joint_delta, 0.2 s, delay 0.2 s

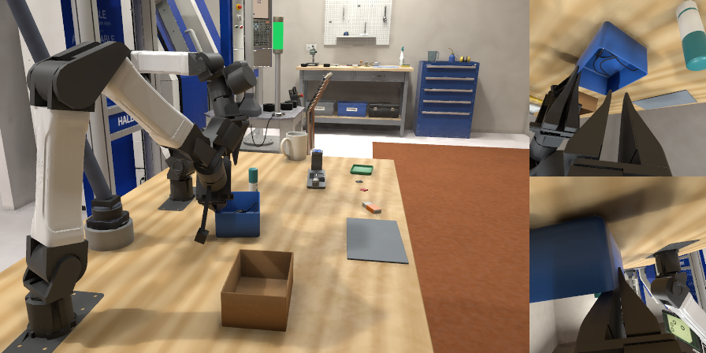R joints 59 10 124 0 59 -27, 217 98 51, -13 80 -59, -99 -17 -1, 3. L joints 15 -39 129 62 70 -34, 224 220 136, 33 -44 -84, 81 58 1, 16. Camera 476 -833 422, -15 95 -29, 99 16 0

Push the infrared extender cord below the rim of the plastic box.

R500500500500500500498 L482489491533498457500
